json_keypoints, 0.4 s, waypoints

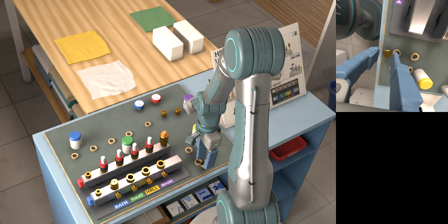R 358 -119 61, -1 0 -100, 99 -10 -1, 33. Base. Camera -330 502 1172, 59 -40 -70, -52 -85 5
{"arm": {"points": [359.0, -119.2, 181.4, 332.0, -116.4, 61.6, 384.5, -121.8, 61.2]}, "base": [0.0, 0.0, 0.000]}

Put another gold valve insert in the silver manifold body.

{"arm": {"points": [356.9, -118.0, 160.0, 329.7, -115.0, 40.3, 382.2, -120.4, 39.8]}, "base": [0.2, 0.2, 0.000]}
